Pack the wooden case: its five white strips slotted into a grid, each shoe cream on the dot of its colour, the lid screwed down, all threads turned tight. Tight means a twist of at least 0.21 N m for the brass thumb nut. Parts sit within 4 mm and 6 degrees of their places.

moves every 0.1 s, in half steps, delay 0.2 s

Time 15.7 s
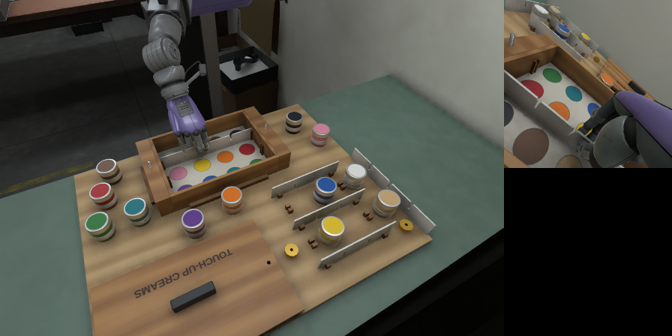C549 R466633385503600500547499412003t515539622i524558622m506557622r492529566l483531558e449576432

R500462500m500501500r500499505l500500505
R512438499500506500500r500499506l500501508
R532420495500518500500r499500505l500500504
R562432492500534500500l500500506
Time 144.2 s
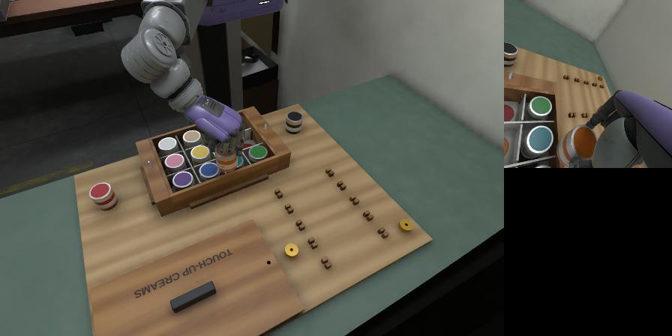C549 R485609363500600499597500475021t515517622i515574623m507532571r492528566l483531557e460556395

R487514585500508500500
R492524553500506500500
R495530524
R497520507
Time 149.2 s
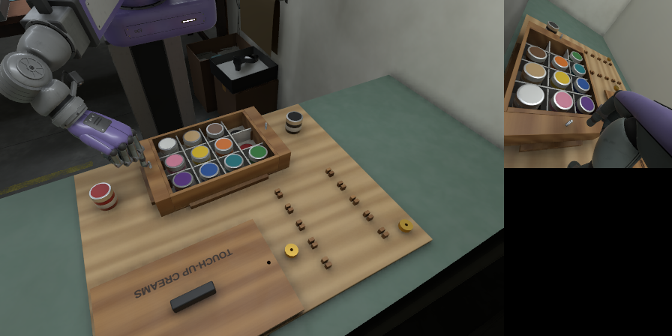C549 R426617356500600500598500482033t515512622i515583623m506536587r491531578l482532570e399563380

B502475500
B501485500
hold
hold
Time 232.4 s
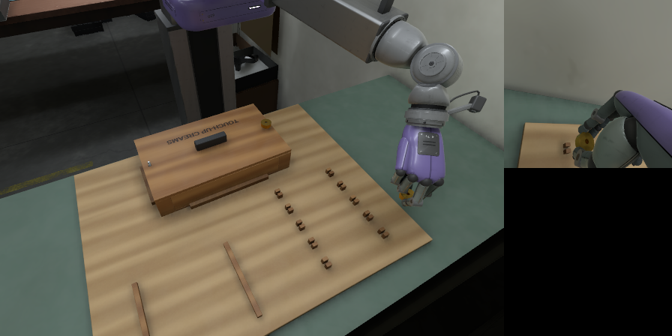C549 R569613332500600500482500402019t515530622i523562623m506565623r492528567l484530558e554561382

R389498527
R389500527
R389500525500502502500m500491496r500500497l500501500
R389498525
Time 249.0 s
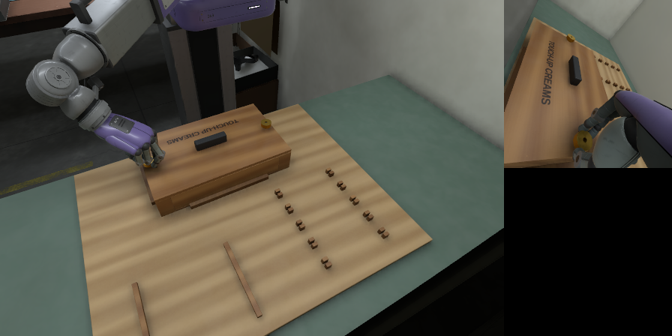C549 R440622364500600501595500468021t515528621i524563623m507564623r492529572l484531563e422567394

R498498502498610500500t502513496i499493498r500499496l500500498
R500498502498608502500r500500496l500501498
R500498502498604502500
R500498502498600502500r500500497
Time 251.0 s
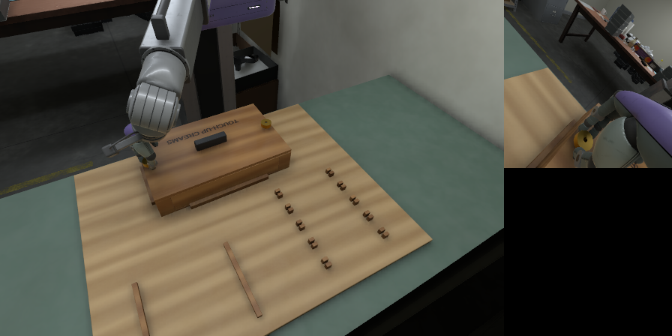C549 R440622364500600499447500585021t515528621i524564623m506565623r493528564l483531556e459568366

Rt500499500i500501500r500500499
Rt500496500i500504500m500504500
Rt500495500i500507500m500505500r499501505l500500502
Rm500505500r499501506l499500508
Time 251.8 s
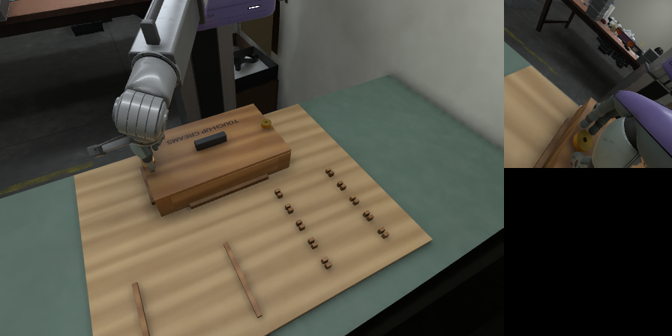C549 R440622364500600500450500586035t515523621i524573623m506572623r492529572l483531564e459568366

R500496502500406500500r500501503
R500496502500394500500l500501502
R500498502498390500500l500501502
R498498502498390500500l500501502
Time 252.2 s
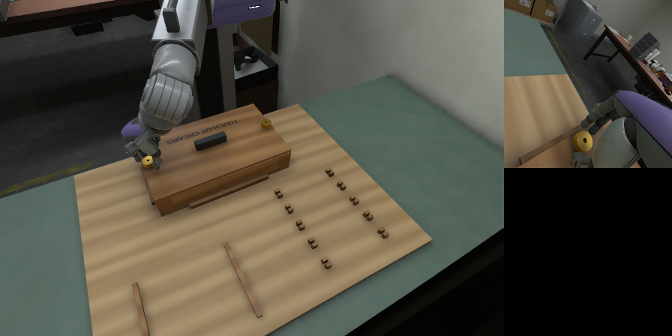C549 R440622363501600501408500538035t515522621i523573623m506572623r492531578l482532568e467567381

R498498502498390500500l500500502
R498498502498390500500
R500498502498390500500
R500498502496392501500
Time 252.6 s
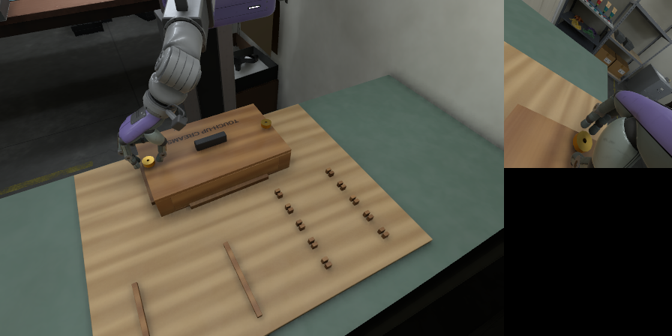C549 R440622364500600502409501459035t515522621i523573623m506572623r492531579l482532570e464567402

R500498500496396499500
R498496500498402498500
R498496500498404498500
R498496500498404498500
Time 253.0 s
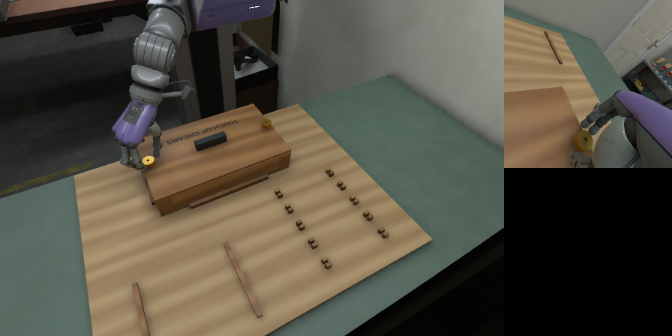C549 R440622364499600502464501407035t515522621i523573623m506572623r492531579l482532570e451566414

R498498498498400498500
R498498498498396498500
R500498498500394498500
R500498498500390498500
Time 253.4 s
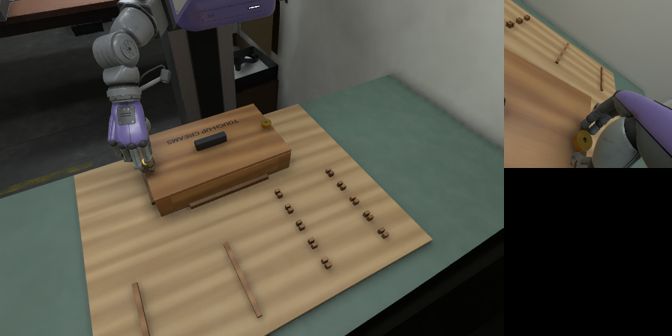C549 R440622364498600500535501406035t515522621i523573623m506572623r492531579l482532570e435566412

R500498500499388496500
R500500500502390498500t500501501i500498500m501498500
R500500500502390500500t500504501i500495500m501495500
R500500500502394498500i500495500
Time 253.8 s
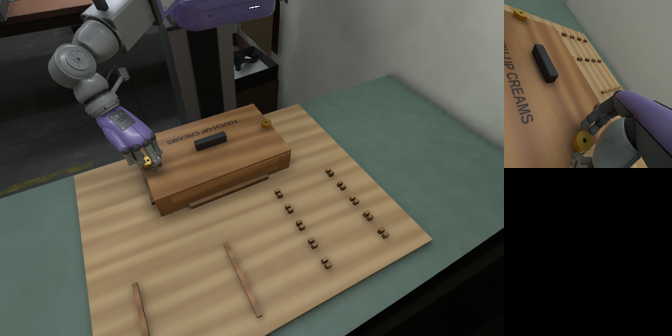C549 R440622364499600499592501462035t515522622i523572623m506572623r492531579l482532570e422567394

R500500500502410498500t500505500i500495500m500495500
R500498500502434500500t500505500i500495500m500495500
R500498500502464500500t500505500i500495500m500495500
R500498500502488500500t500505500i500499500m499500500
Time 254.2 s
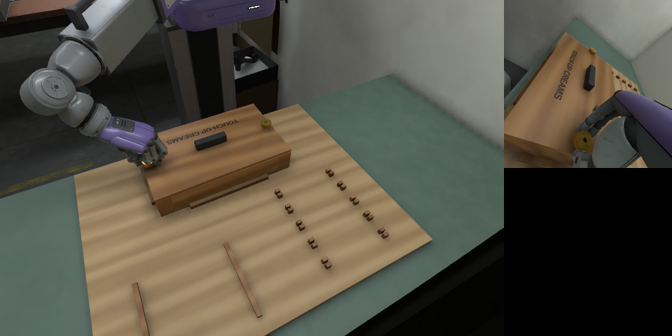C549 R440622364500600499597500526024t515528622i523567623m507566623r492531579l482532570e422568377

Rt500505498i500496499m500498499r500500499
Rt500510496i499493499m500495498r500499496l501499497
R500500502502506500500t501515494i499490498m500491497l501499496
R500498502500528500500r500499496l502499496
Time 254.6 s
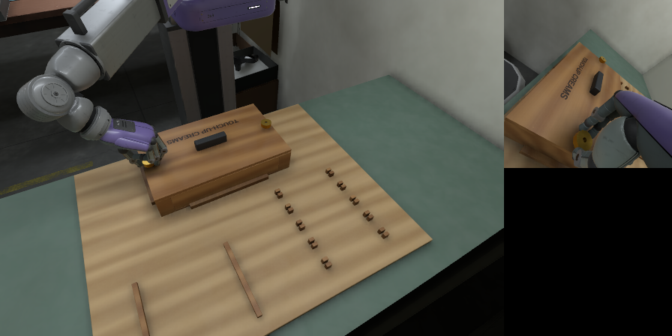C549 R440622363500600499595500531021t515529622i524566623m506565623r492531578l482532570e422568375

R500498500500556500500t501516495i499490498r500499496l502499496
R500498502500584500500t502515495r500499496l501499496
R498498502500600500500r500499496l501499496
R498498502498608500500t503516495r500499496l501499496
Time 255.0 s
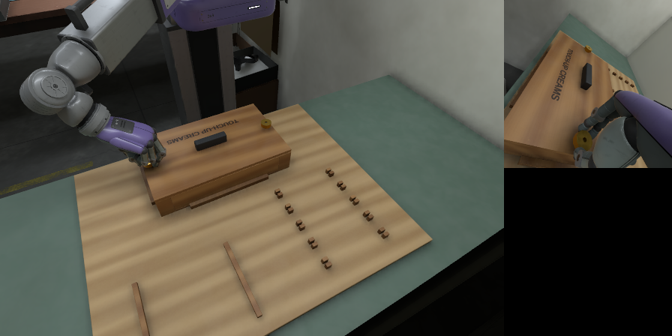C549 R440622363500600500600500493019t514530622i525564623m506563623r492530573l484530564e421568385

R500498502498608500500t504516495r500499496l501500497
R500498502498610500500r500499496
R498498502498610502500t505516495r500499496l500501498
R500498502498606502500
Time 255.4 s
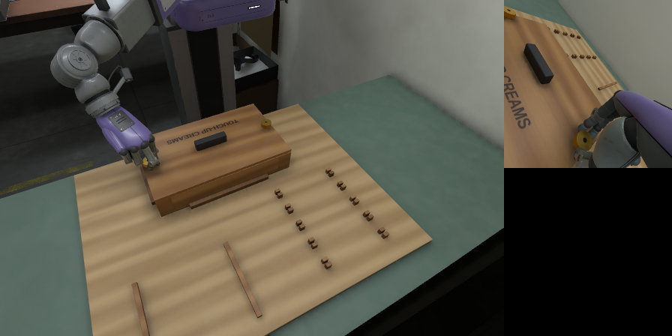C549 R440622363500600500563500423019t514530622i525564623m506563623r492529569l484530560e428567405

R500498502498604502500r500500496l500501499
R500498502498598502500
R500498502498592502500
R502500502500592502500
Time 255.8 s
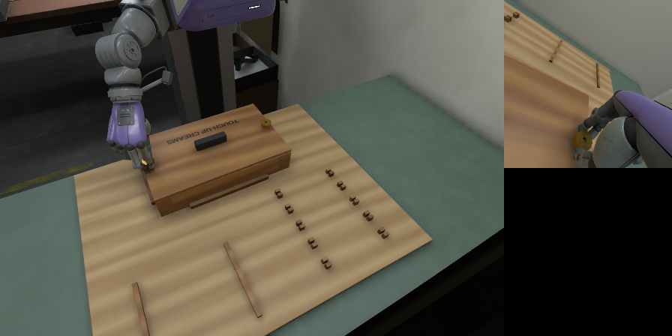C549 R440622364500600501492501400019t515530622i525564623m506563623r492528566l483531557e444567415

R502498502500596502500i497490498r499500497l500500499
R500498502500602502500
R500498500500606502500
R500498500501610504500
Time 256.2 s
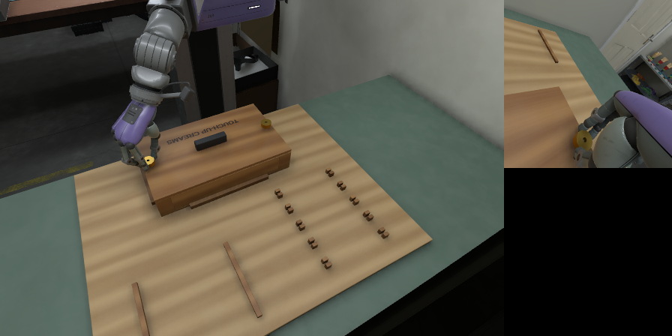C549 R440622364501600500429501430019t514530622i524564623m506563623r492528564l483531556e458567410

R500498500503610503500
R502498500502610502500
R502498500502610502500
R500498500502610500500
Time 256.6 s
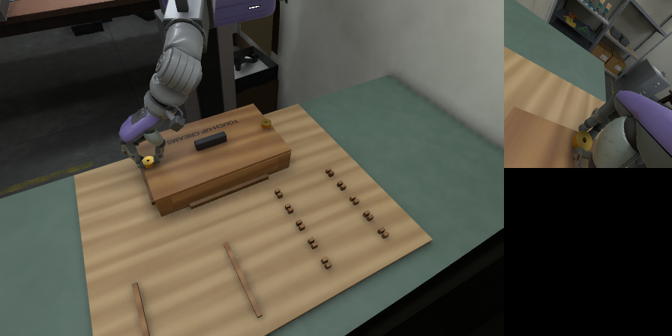C549 R440622364501600499400501503019t515529622i523564623m506563623r492528564l483531556e467567392

R500498500504610499500
R500498498504600499500t503509498i499495499m500497499r500500499
R500498498504584499500t500501500i500499500m500499500r500500499
R500498500502558500500t500499500i500501500m500501500r499500500
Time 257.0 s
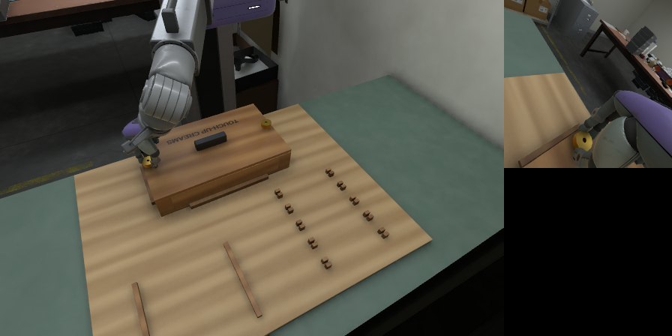C549 R440622364500600499432501573019t514529622i523564623m506563623r492528564l483531556e462568371

R500498500502528500500r499500500
Rt501499499i500501500m500501499r500500499
R500498500t501499500i500501500r501500500
Rt501496500i500505500m500504500
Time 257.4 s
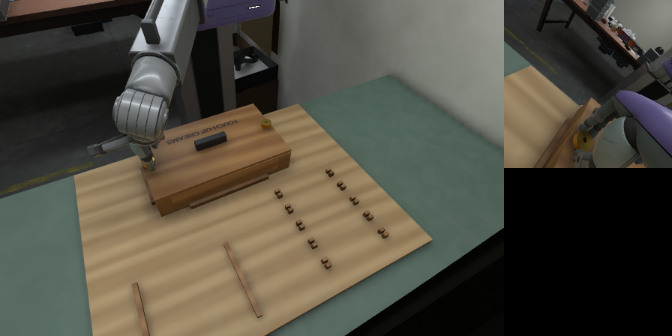C549 R440622364500600500454500589023t514527622i524566623m506565623r492528564l483531556e458568366

Rt501494500i500509500m500508500r500501506l500499505
Rt501496500i500507500l500500509
Ri500503499m500504500r499502510l500500508
Rl500502508
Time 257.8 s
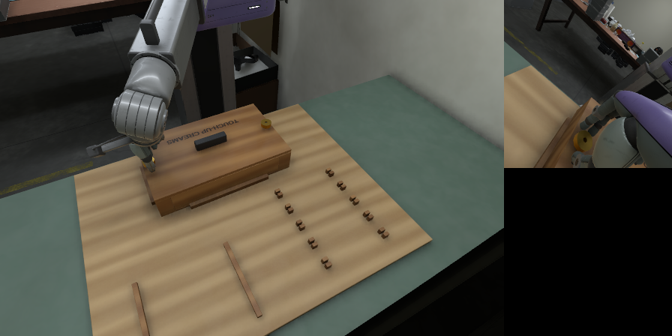C549 R440622364500600500454500589035t515522622i524573624m506572623r492529569l483530560e458568365

R500498502500480500500r499502506l500501505
R500498502500454500500r500501503l500501505
R498496500500428500500r500501502l500501502
R500496500500406500500l500501502
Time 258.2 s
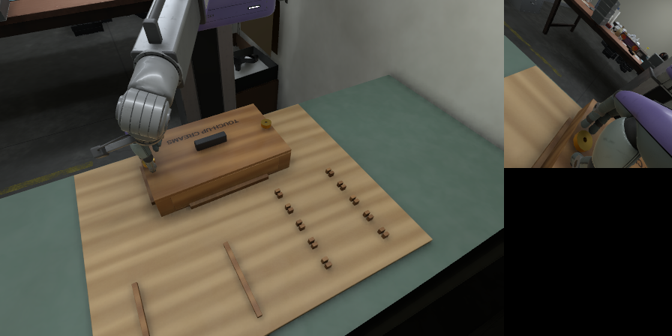C549 R440622364500600500440500580036t515522622i524573623m506573623r491531577l482531568e461568368

R500496502498394500500l500501502
R500498502498390500500
R498498502498392502500
R498498500498392500500
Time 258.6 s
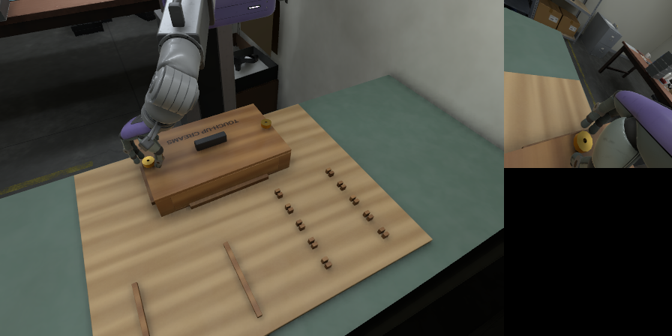C549 R440622363501600501402501518036t515522622i524573623m506573623r491532578l482532570e467567386

R500498500498392500500
R500498502498392500500
R500498502498394498500
R500498502498398498500
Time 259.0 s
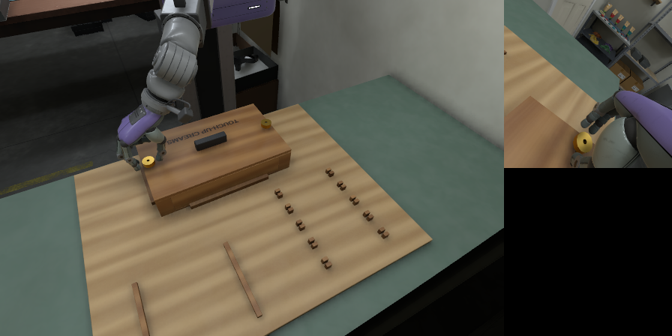C549 R440622363499600502419501441036t515522622i524573623m506573623r491532579l482532570e462566406

R498498500498400498500
R498498500496404499500
R498498500496406499500
R498498500498402498500
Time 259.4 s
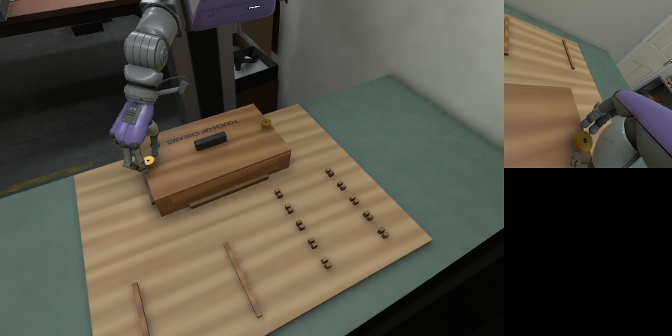C549 R440622364499600501481501402036t515522622i524573623m506573623r491532579l482532570e447566415

R500496498499396496500
R500496498499392496500
R500498498500392498500
R500500500502392498500
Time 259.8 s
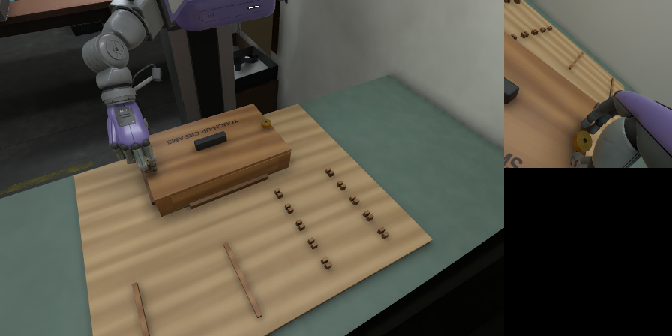C549 R440622364499600500554500416036t515522622i524573623m506573623r491532579l482532570e431567408

R500500500502390498500t500503500m500498500
R500500500502390498500t500506500i500497500m500496500
R500500500502396498500m500496500
R500500500503410497500t500505500m500496500
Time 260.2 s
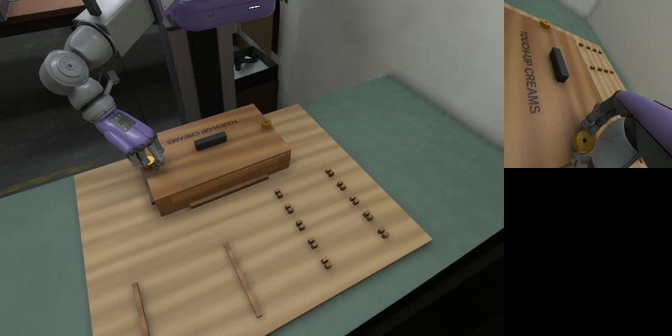C549 R440622364499600499598501480032t515525622i524573623m506571623r491532579l482532570e421568389

R500498500504432499500t500504500i500497500m500496500
R500498500502464500500t500500499m500496500
R500498500502488500500t499499499i500497500m500496500
Ri500497500m500496500
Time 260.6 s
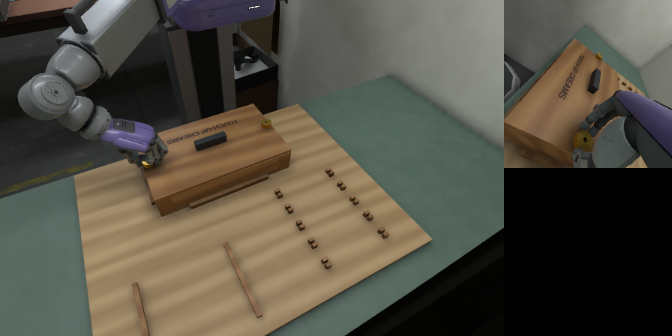C549 R440622363500600499595500530025t516528622i524569623m506566623r491532579l482532570e422568376

Ri500497500m500501500
R500498502500506500500i500497500m500501500
R500498502500530500500i500497500
R500498502500558500500i500496500
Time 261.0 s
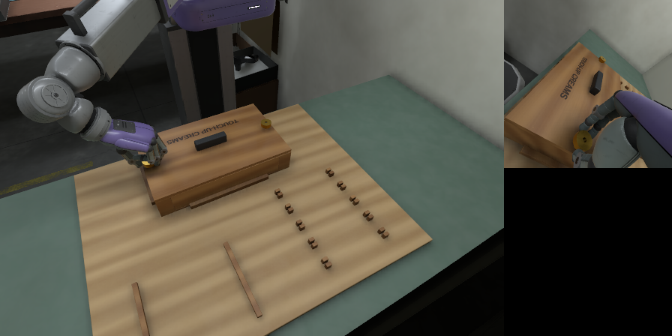C549 R440622363500600500596500529024t515526622i524566623m506566623r491532579l482532570e422568375

R500500502500584500500t501503500i500499500m500498500
R498500500498600500500t501508498i499498499m500495498r500499496l501500498
R498498500498606500500t501512497i499495499m500493498l501499496
R500498502498608500500t502513496i499493498m499494497r500499496
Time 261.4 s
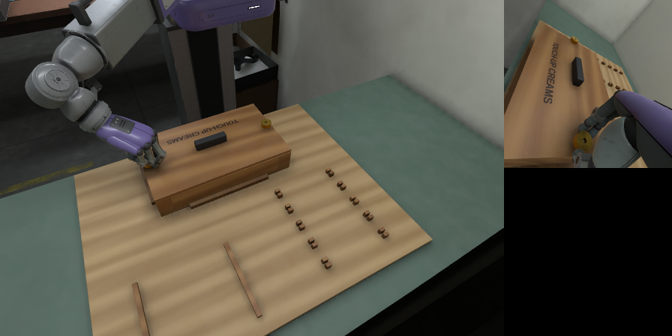C549 R440622363500600500596500473022t515528621i524565623m506565623r491531578l482532570e421568390

R500498502498610500500i499493498r500499496l501499496
R501498504498610500500t503514496i499492498m499493498r500499496l501499496
R501498504498606500500r500499496l501500496
R502496502498604502500r500499496l501500496
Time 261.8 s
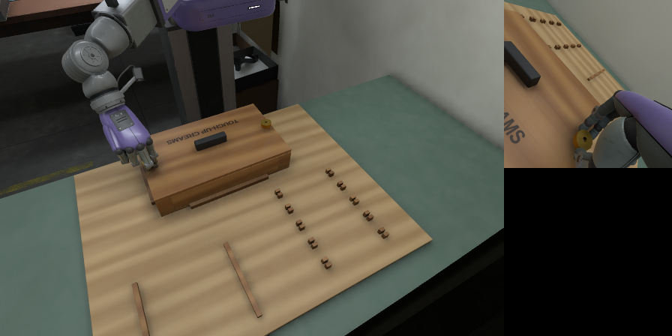C549 R440623364500600501546500411019t514529621i524564623m506563622r492530573l483531564e432567409

R502498502498598502500i498491498r500499496l501500496
R502498502498592502500r500499496l501500496
R502498502500592502500r500499496l500500497
R502498500500596502500r500500496
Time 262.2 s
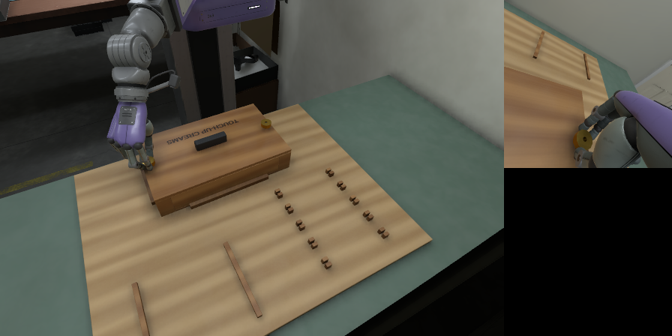C549 R440622364500600500475500403019t514530621i524565623m505563623r492529569l484531559e448567416

R502498500500600502500
R502498500500604502500r500500497
R502498498501608504500
R502498498503610503500
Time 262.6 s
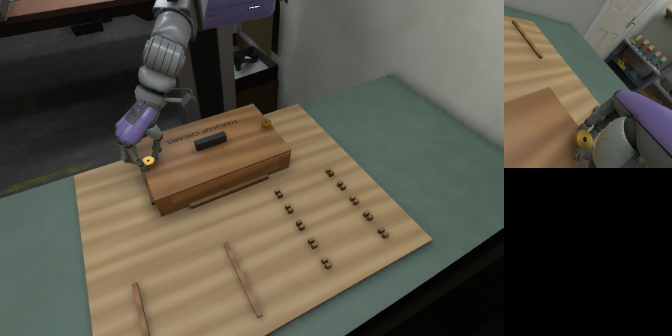C549 R440622364501600500416501446019t514530621i523565623m505563623r492529566l483531557e462567407

R502498498502610502500
R500498498502610500500
R500498498502610500500
R500498498504610499500
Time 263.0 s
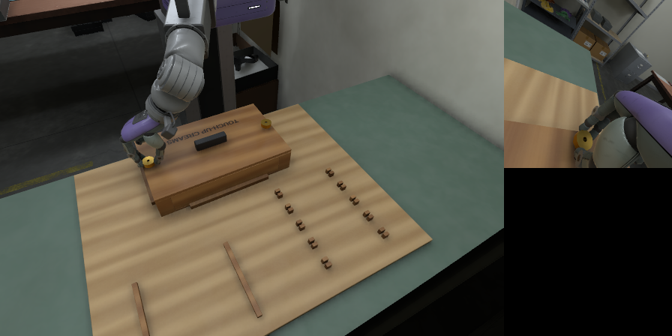C549 R440622364500600499403501524019t514530621i523564623m505563623r492528565l483531557e468568386

R500498498504600499500t502507498i499495499m500497499
R500498498504584499500t500501500i500499500m500499500r500500499
R500498500504558499500t500499500i500501500m500501500r500500501
R500498500502528500500r499500500
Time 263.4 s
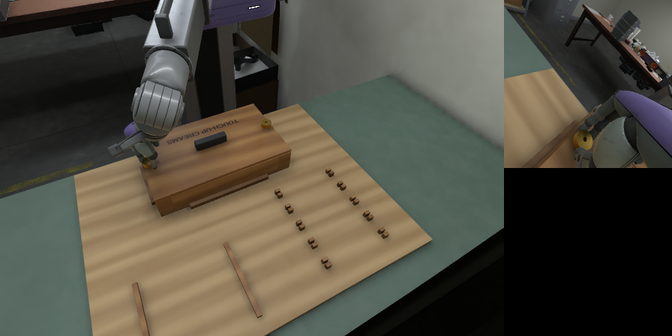C549 R440622364500600499444501583020t513529622i523565623m505564623r492528565l483531557e460568368

Rt501499500i500501500m500501500r500500499
Rt501499500i500501500r500500499
Rt501496500i500505500m500504500
Rt501494500i500506500m500509499r500501505l500500506
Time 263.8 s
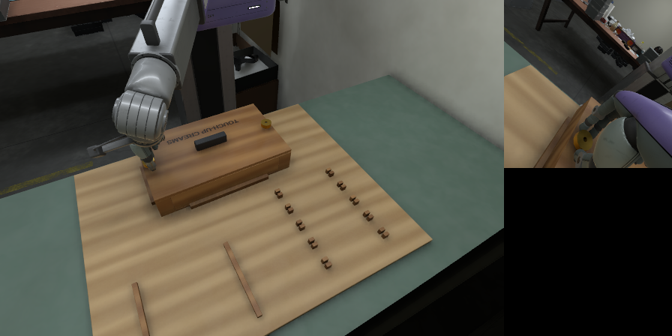C549 R440622364500600500454500589024t513527622i524567623m505565623r492528566l483531557e458568365

Rt501495500m501507499r500501506l500500505
Rt501498500m501504500r500500506l499501509
R500498500500498500500r500500505l499501505
R500498500500478500500r499501503
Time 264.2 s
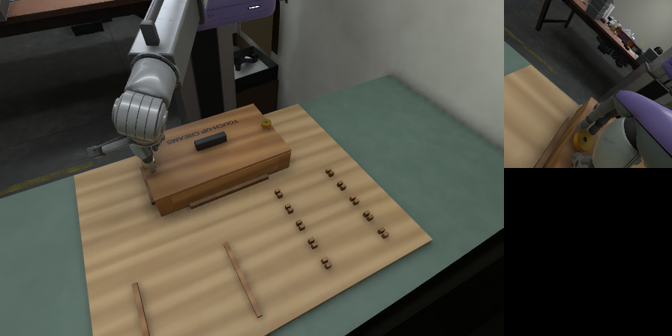C549 R440622364500600500454500589036t514522622i524572623m506573622r492529572l483531562e458568365

R498496502500450500500r499501503l500501502
R499496504500420500500r499502504l500501505
R500496502500398500500r500501502
R500496502498384500500r500501502
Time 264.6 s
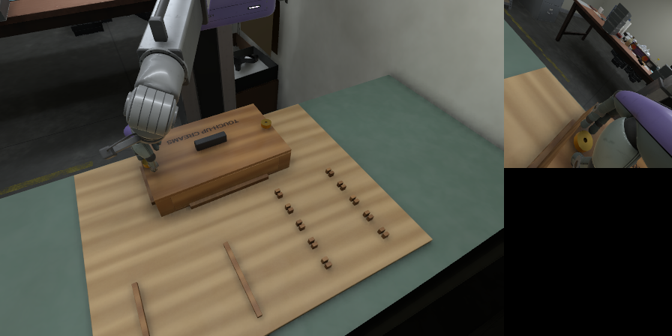C549 R440622364501600501427500568036t515522622i524573623m506573623r491530576l482532567e463568372

R500498502498380500500
R500498502498380500500
R500498502498380500500
R498498502496380501500
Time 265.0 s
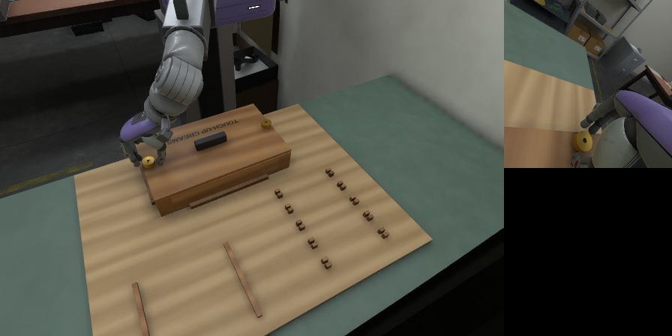C549 R440622363501600502401501488036t515522622i524573623m506573623r491531578l482532570e467567394

R500498502496380501500
R498496502498390500500
R498496502498400498500
R498498500498406498500
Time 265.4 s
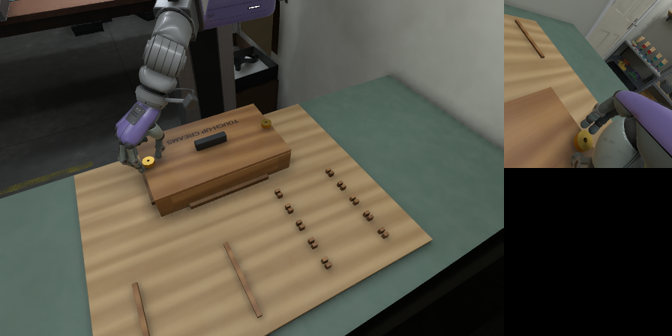C549 R440622364499600502445501417036t515522622i524573623m506573623r491531578l482532570e456566412

R498498498498408498500
R498496498498406498500
R498496500498398498500
R500498500499390496500
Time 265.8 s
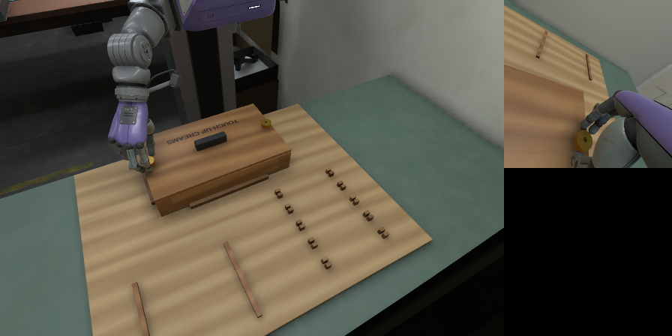C549 R440622364498600501511501401036t515522622i524573623m506573623r491531578l482532570e440566414

R500500498499382496500
R500500498500380498500i500499500m500499500
R500500498502380498500t500503500i500496500m500496500
R500500498502380498500t500505500i500495500m500495500
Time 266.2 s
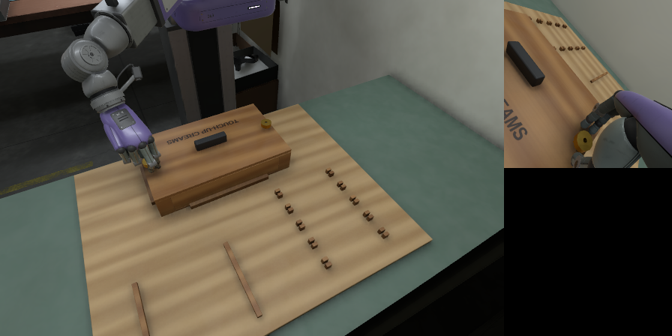C549 R440622364499600499582501443035t515522622i524572623m506573623r491531578l482532570e425567400

R500498500502394498500i500494500m500495500
R500498500502412498500t500504500i500494500m500495500
R500498500502442500500t500503500i500494500m500495500
R500498500502476500500t500504500i500497500m500495500
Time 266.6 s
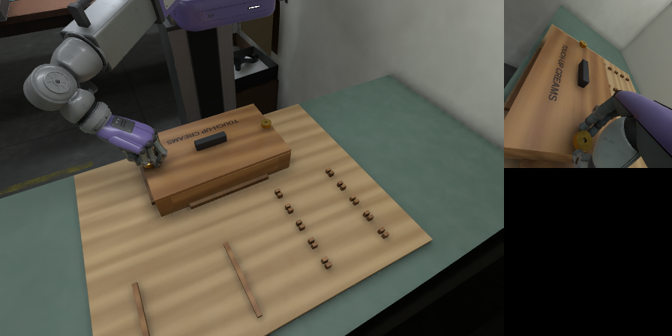C549 R440622364500600498599500517025t515527622i524566623m506567623r491531578l482532570e421568379

R500498500502494500500t500501500m500499500
Rt501506498i499495499m500497498r500500498l501500500
Rt501512496i499492498m500494497r500499496l501499496
R500498502500518500500t501515495i499491498m500492497l502499496
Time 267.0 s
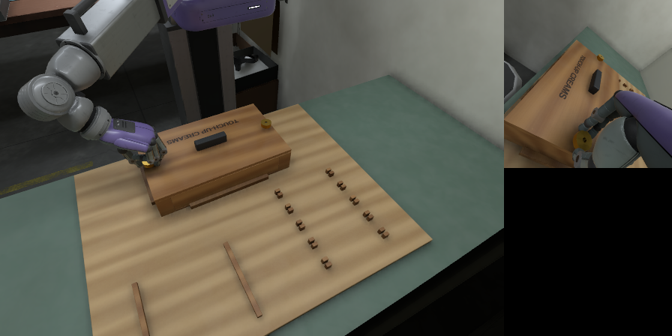C549 R440622363500600499596500528022t515528622i524565623m506565623r491531578l482532570e422568376

R500498502500548500500r500499496l502499496
R498498502500578500500i498491498m499492497r500499496l501500496
R498498502500602500500r500499496l501499496
R500498502500614500500r500499496l501499496
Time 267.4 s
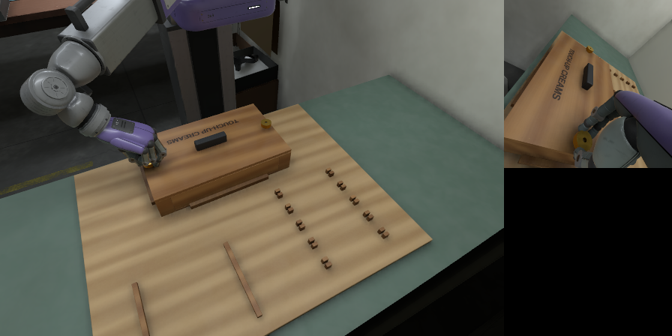C549 R440622364500600500600500496020t514529621i525564623m507565623r491530574l483531564e421568384

R500498500498618500500r500499496l501500496
R498498500498620500500
R498498502498618500500r500499496l500500498
R500498502498612502500r500499496l500500498
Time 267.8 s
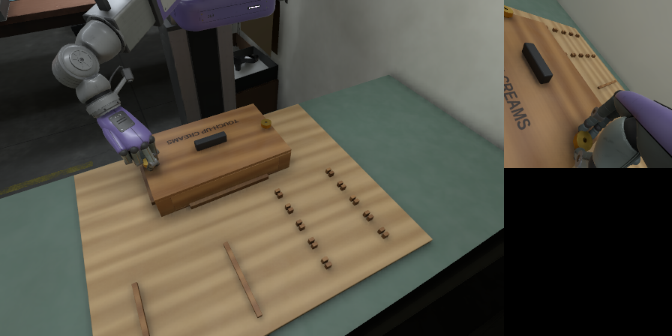C549 R440622364500600501561500421020t514529621i524564623m506564623r492529570l484531559e428567406

R500498502498604502500
R500498502498598502500t503514496r500500496
R500498502498594502500
R500498500498590502500
